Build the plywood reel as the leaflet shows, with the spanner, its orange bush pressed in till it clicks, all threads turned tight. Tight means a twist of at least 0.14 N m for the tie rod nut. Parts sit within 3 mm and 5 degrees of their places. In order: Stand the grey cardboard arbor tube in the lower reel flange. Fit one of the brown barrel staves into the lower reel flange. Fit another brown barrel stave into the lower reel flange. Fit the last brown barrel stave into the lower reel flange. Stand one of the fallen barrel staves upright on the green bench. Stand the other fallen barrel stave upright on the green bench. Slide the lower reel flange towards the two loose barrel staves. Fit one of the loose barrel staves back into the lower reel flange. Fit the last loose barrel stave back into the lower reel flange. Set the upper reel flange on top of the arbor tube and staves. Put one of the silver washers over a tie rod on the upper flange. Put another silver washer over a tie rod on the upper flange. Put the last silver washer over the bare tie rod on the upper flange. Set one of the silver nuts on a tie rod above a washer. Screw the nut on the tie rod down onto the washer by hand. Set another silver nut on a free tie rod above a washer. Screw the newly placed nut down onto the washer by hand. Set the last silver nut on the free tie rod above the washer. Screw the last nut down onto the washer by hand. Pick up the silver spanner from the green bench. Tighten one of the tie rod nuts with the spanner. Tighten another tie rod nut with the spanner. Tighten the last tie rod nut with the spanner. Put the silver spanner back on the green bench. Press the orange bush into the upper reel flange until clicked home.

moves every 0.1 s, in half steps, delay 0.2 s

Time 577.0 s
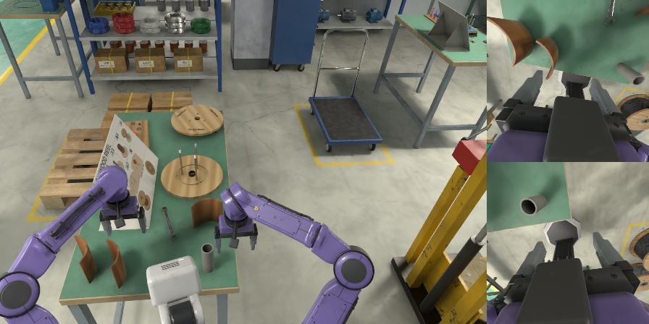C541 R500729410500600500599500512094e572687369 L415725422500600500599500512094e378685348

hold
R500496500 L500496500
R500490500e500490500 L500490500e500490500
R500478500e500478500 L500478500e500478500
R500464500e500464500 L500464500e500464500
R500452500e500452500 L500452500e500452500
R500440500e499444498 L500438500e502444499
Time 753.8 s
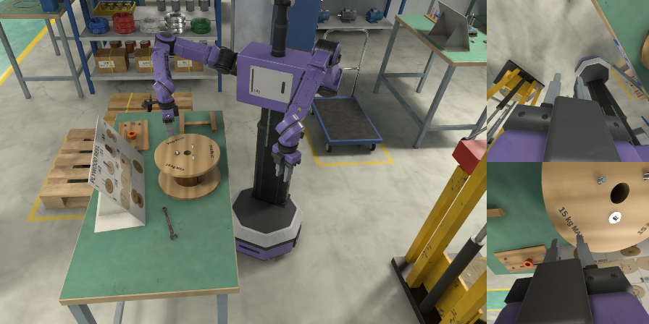C541 R424734568500600499523499403034e415671652 L543719481500600500434500575028e578630549

R391544584
R378542568
R371542556
R368546546
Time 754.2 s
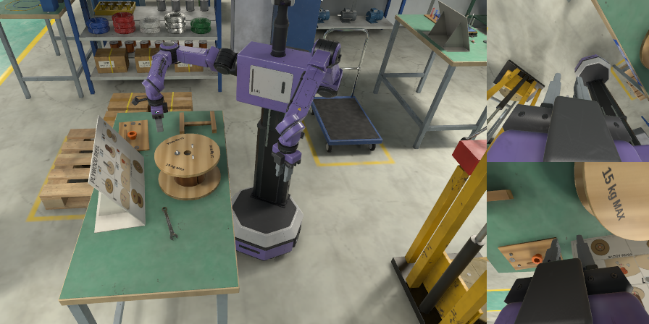C541 R405741583501600499523499403034e417688665 L543719481500600500434500575028e578630549

R369554540
R381574533
R397594528
R425606521
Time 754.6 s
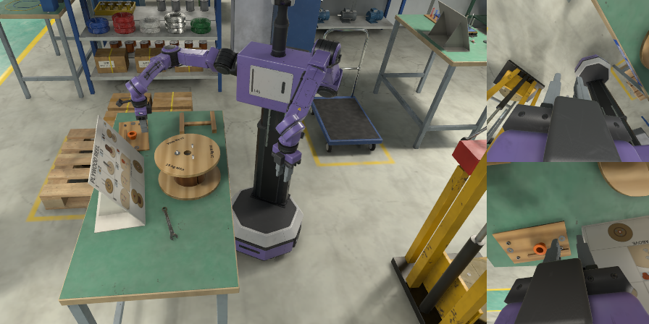C541 R388749588501600500523500403034e418690666 L543719481500600500434500575028e578630549

R450608514
R473592508
R485570504
R494542502
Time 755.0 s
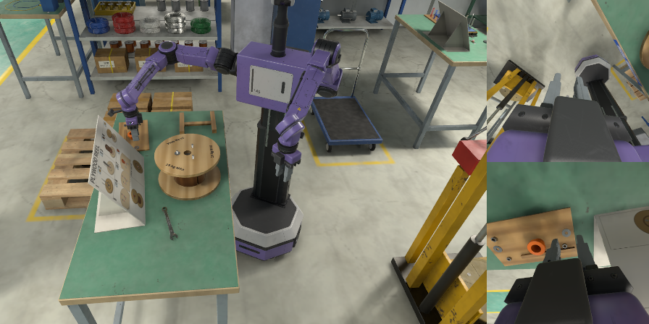C541 R378766590501600501523500403034e416683660 L543719481500600500434500575028e578630549

hold
hold
hold
hold
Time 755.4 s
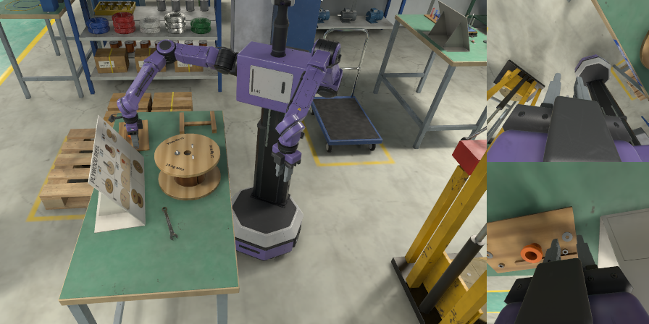C541 R378770590500600500523500403034e415681658 L543719481500600500434500575028e578630549

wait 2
R497514500
R494530502
R495536504
R498534501
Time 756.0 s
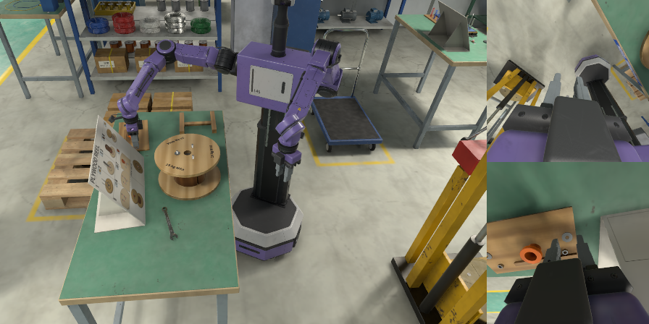C541 R378772591500600500523500403034e415681656 L543719481500600500434500575028e578630549

R498526501
R500520500
hold
hold
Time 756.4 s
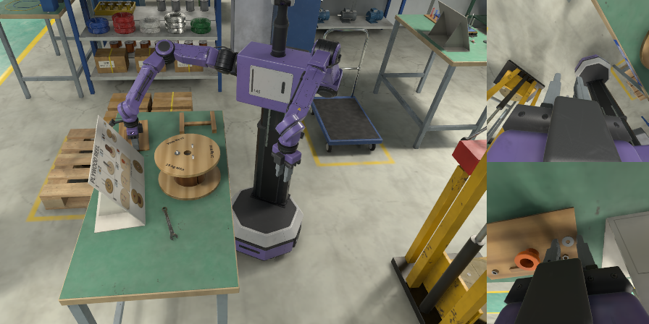C541 R377777591500600500523500403034e414680653 L543719481500600500434500575028e578630549

hold
hold
R500500500500500500496
hold
R500500500500500500496
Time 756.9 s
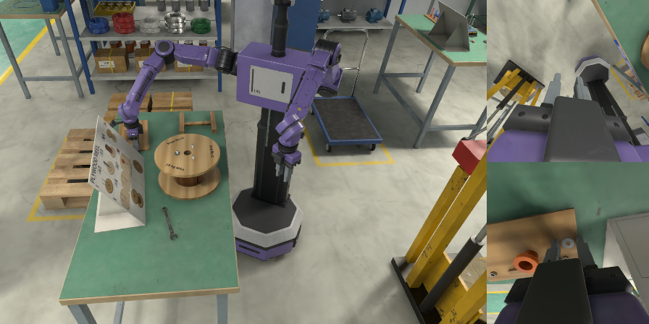C541 R377777591500600500523500403030e414680653 L543719481500600500434500575028e578630549

hold
R500500500500500500496
hold
R500500500500500500496
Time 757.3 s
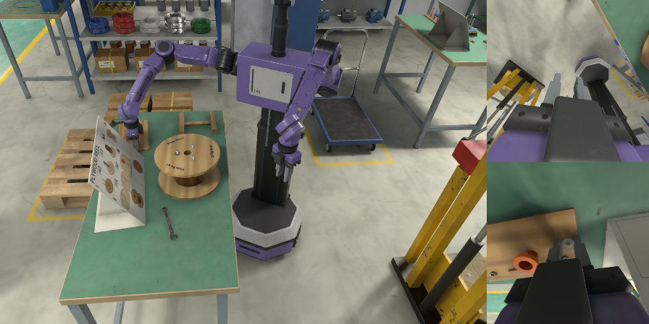C541 R377777591500600500523500403023e414680653 L543719481500600500434500575028e578630549

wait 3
R503476500
R507450502
R525418506
R547402511e529586594
R579404519e541612597
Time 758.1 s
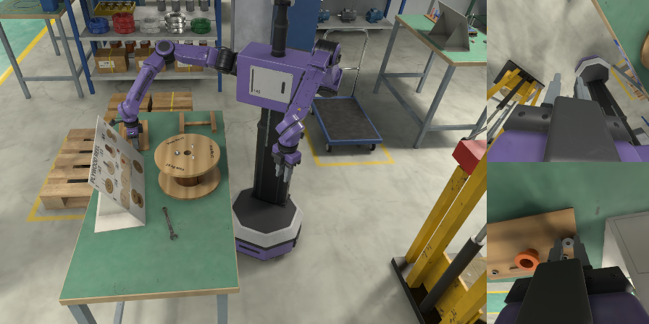C541 R378773591500600500523500403023e415682658 L543720481500600500434500575028e578630549

R602414526
R617424525
R625430513
R626432492
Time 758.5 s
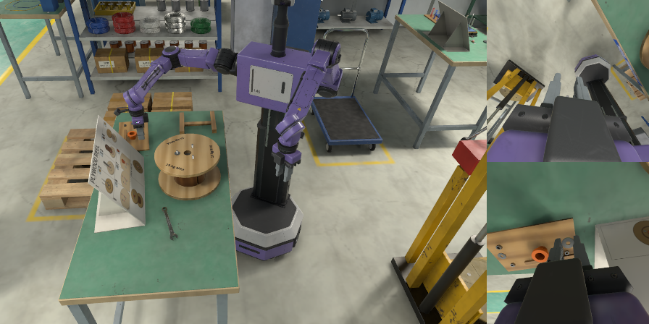C541 R390759593500600499524499403023e422699673 L543719481500600500434500575028e578631549

R624432466
R615432442
R608432424
R603432411
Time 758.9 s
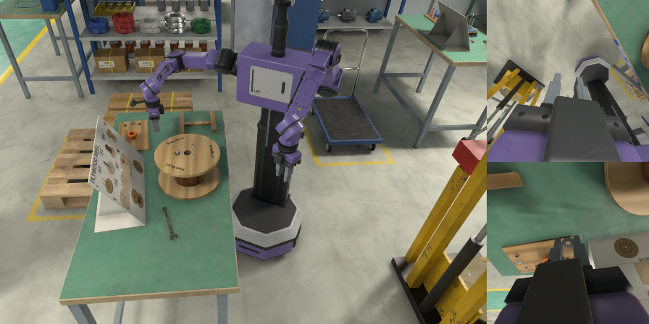C541 R411747591499600500523500403023e422697674 L543719481500600500434500575028e578631549

R601432405
R600432403
R600432403
R600432403
